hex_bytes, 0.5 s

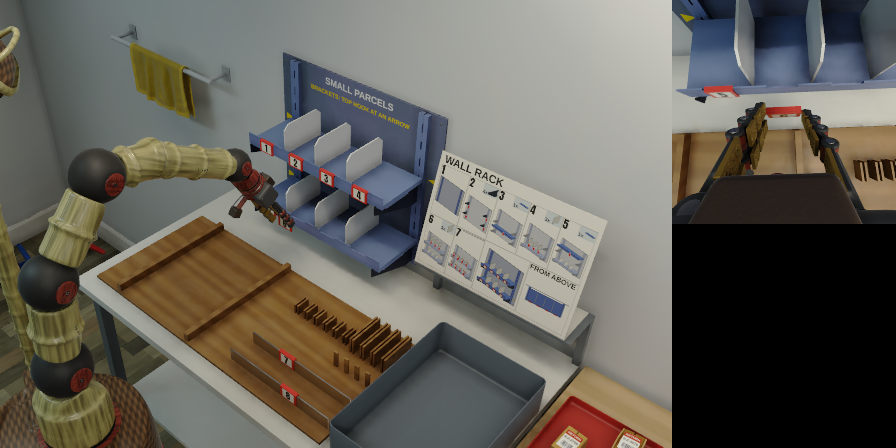R -139 1249 1689, 35 85 39, 75 0 -66, 49. Camera 1425, 0 60 80, 100 -1 0

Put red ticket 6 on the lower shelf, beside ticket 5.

97B7ED910800800800B5B
